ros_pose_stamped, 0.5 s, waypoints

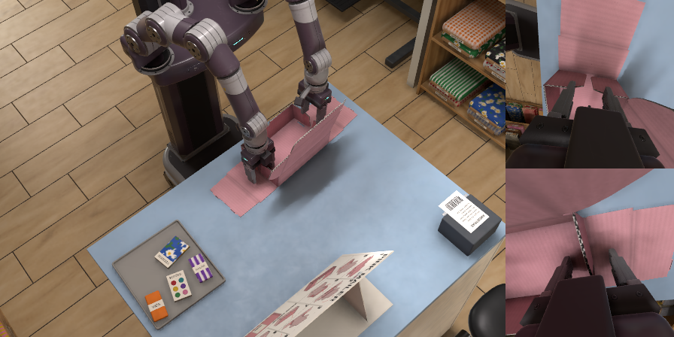R 488 -129 16, 6 0 -100, 9 -100 0, 70. L 470 99 82, 2 -8 -100, 100 8 1, 53. Base. Camera 1338 -719 1584, -46 31 -83, 63 77 -7
right_pose: {position: {x: 0.4882, y: -0.1288, z: 0.0156}, orientation: {x: -0.999, y: -0.043, z: -0.030, w: 0.001}}
right_gripper: {position: 0.0698}
left_pose: {position: {x: 0.4701, y: 0.0995, z: 0.0823}, orientation: {x: 0.676, y: 0.736, z: -0.026, w: 0.035}}
left_gripper: {position: 0.0530}
base: {forward: 0.0000, left: 0.0000, turn_left: 0.000}

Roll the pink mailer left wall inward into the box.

right_pose: {position: {x: 0.4878, y: -0.1289, z: 0.0100}, orientation: {x: -0.999, y: -0.041, z: -0.029, w: -0.001}}
right_gripper: {position: 0.0699}
left_pose: {position: {x: 0.4707, y: 0.0993, z: 0.0714}, orientation: {x: 0.676, y: 0.736, z: -0.030, w: 0.031}}
left_gripper: {position: 0.0441}
base: {forward: 0.0001, left: 0.0000, turn_left: 0.000}
